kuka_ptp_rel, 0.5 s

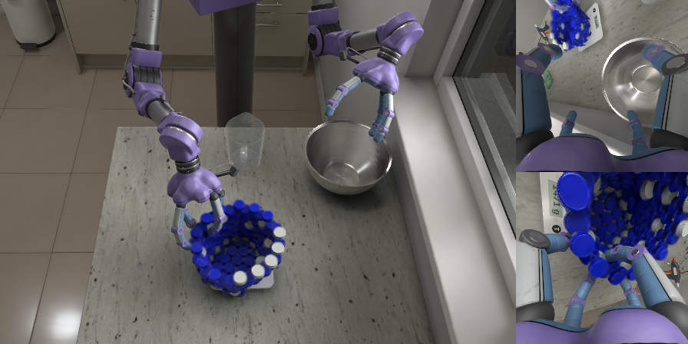R joints 24 22 91 56 -107 91, 706 -414 918, 45 -1 -89, 49 -83 26, 118, tips 0 -68 179, 21 -1 176, -2 70 178, -17 3 175. L joints 29 -6 104 85 -135 70, 642 59 1060, 30 -63 -72, -95 -12 -30, 180, tips 0 100 179, 100 0 179, 0 -100 179, -99 0 179. Camera 1388 -645 2071, -54 30 -79, 44 90 4

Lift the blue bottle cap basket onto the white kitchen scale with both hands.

R: GRIP(102.6)
R: SET_index({index_x 0.7, index_y 1.5, index_z -0.1})
R: SET_ring({ring_x -1.0, ring_y -1.4, ring_z -0.7})
L: GRIP(180.7)
